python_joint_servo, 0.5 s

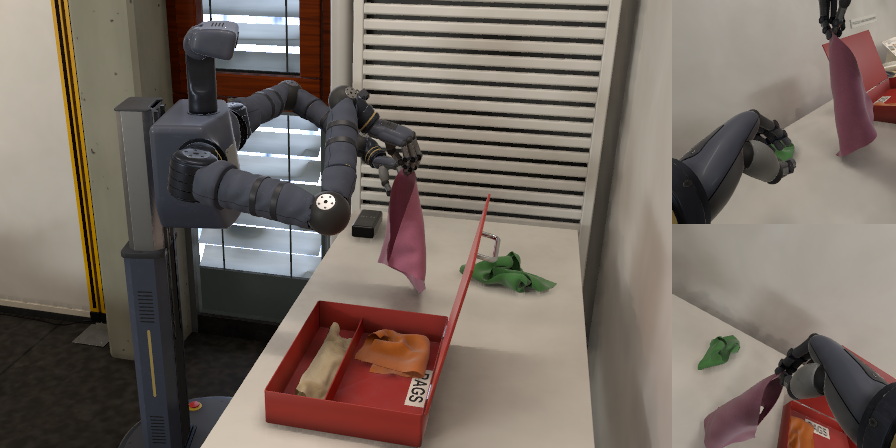R joints 80 21 -51 113 36 -115 73, 554 -73 1163, 26 8 -96, 94 -22 24, 0, tips 13 48 120, 21 53 125, 4 55 124, -13 51 122, -28 52 110. L joints 100 70 -118 112 -1 7 104, 544 182 998, 23 -56 -79, -72 44 -53, 20, tips 15 -29 124, 21 -64 126, 4 -64 125, -12 -65 122, -28 -67 109. Torso joints 681. Base. Camera 482 -1882 1747, -5 92 -38, 100 6 0
right.servo_j([1.398, 0.371, -0.893, 1.970, 0.626, -2.006, 1.269])
right.gripper.move(0.000)
right.move_thumb(0.013, 0.048, 0.120)
right.move_index(0.021, 0.053, 0.125)
right.move_middle(0.004, 0.055, 0.124)
right.move_ring(-0.013, 0.051, 0.122)
right.move_little(-0.028, 0.052, 0.110)
left.servo_j([1.741, 1.218, -2.061, 1.947, -0.020, 0.124, 1.808])
left.gripper.move(0.020)
left.move_thumb(0.015, -0.029, 0.124)
left.move_index(0.021, -0.064, 0.126)
left.move_middle(0.004, -0.064, 0.125)
left.move_ring(-0.012, -0.065, 0.122)
left.move_little(-0.028, -0.067, 0.109)
torso.move(0.681)
base.move(0.000, 0.000, 0.000)

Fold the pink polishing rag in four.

right.servo_j([1.585, 0.395, -1.080, 1.892, 0.774, -2.009, 1.495])
right.move_thumb(0.017, 0.057, 0.116)
right.move_index(0.020, 0.044, 0.121)
right.move_middle(0.004, 0.052, 0.123)
left.servo_j([1.732, 1.227, -2.059, 1.981, -0.004, 0.074, 1.815])
left.gripper.move(0.049)
left.move_thumb(0.015, -0.015, 0.124)
left.move_index(0.021, -0.078, 0.126)
left.move_middle(0.004, -0.078, 0.125)
left.move_ring(-0.012, -0.079, 0.122)
left.move_little(-0.028, -0.081, 0.109)
torso.move(0.682)
